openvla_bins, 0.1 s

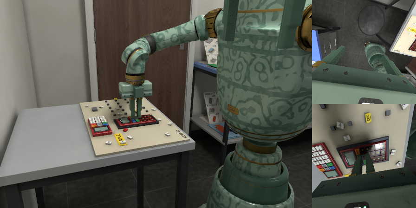R -74 39 902, -2 95 32, 93 -10 36, 11. L 151 -105 380, -2 94 33, -38 -31 87, 110. Base. Camera 372, 2 -95 -33

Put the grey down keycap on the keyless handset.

128 128 128 128 130 128 61 128 128 128 128 128 128 255 128 128 128
